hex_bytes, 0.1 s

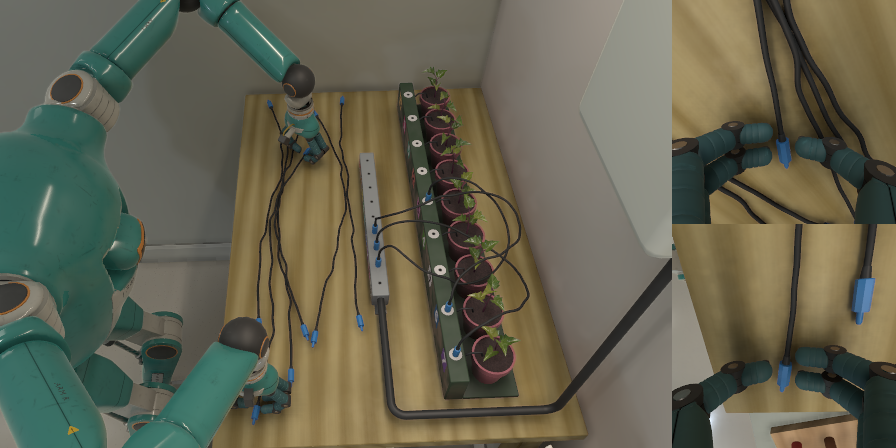R -149 1000 375, -3 100 -4, 100 3 3, 18, tips 0 -19 130, 12 17 131, -12 17 131. L -85 1000 1011, 0 100 6, -82 -3 58, 18, tips 0 18 130, 12 -17 131, -12 -17 131. Base. Camera 1009, 0 78 62, 100 1 0

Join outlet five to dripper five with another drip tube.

803803838800800800DAC800800800800800800800800800805803834800800800DB1800800800800800800800800800800800800
